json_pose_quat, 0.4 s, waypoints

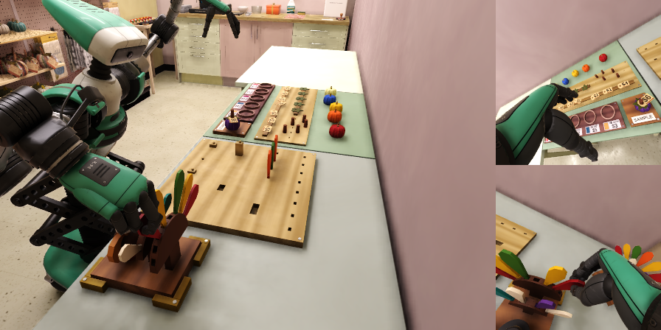R 450 -674 167, 13 17 -98, 93 -35 6, 1, tips 14 37 124, 24 52 126, 6 54 125, -10 42 56, -22 42 51. L 520 196 312, 0 0 -100, -100 0 0, 96, tips 15 12 123, 21 -106 124, 4 -106 125, -13 -107 122, -28 -104 102. Base. Camera 602 -1051 502, 2 86 -52, 100 -1 2
{"right": {"position": [0.450, -0.674, 0.167], "rotation": [0.033, -0.816, -0.568, -0.102], "gripper": 0.001, "thumb": [0.014, 0.037, 0.124], "index": [0.024, 0.052, 0.126], "middle": [0.006, 0.054, 0.125], "ring": [-0.010, 0.042, 0.056], "little": [-0.022, 0.042, 0.051]}, "left": {"position": [0.520, 0.196, 0.312], "rotation": [0.001, 0.708, -0.707, 0.000], "gripper": 0.096, "thumb": [0.015, 0.012, 0.123], "index": [0.021, -0.106, 0.124], "middle": [0.004, -0.106, 0.125], "ring": [-0.013, -0.107, 0.122], "little": [-0.028, -0.104, 0.102]}, "base": [0.000, 0.000, 0.000]}

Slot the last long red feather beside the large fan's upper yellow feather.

{"right": {"position": [0.451, -0.672, 0.163], "rotation": [0.034, -0.815, -0.569, -0.102], "gripper": 0.000, "thumb": [0.016, 0.052, 0.119], "index": [0.022, 0.044, 0.123], "middle": [0.005, 0.047, 0.122], "ring": [-0.011, 0.043, 0.056], "little": [-0.021, 0.041, 0.051]}, "left": {"position": [0.519, 0.196, 0.312]}}
